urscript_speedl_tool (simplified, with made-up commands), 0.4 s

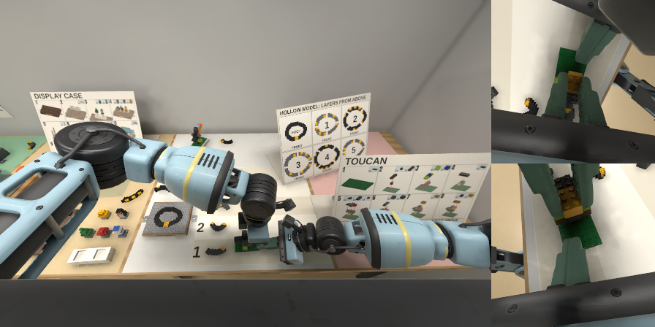R 48 575 174, -81 59 6, 7 0 100, 0. L 24 518 186, -2 100 -3, 5 -3 -100, 15. Base. Head 0 48. Camera 593, 0 74 67, 100 0 0

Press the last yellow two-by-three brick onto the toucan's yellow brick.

right: speedl(in_tool([0.008, 0.000, -0.006, 0.00, 0.00, 0.00]), a=5)
right: rq_move(254)
left: speedl(in_tool([0.013, 0.003, -0.022, 0.08, 0.07, 0.00]), a=5)
left: rq_move(187)
set_base([0.000, 0.001, 0.002])
set_head([0.00, 0.00])
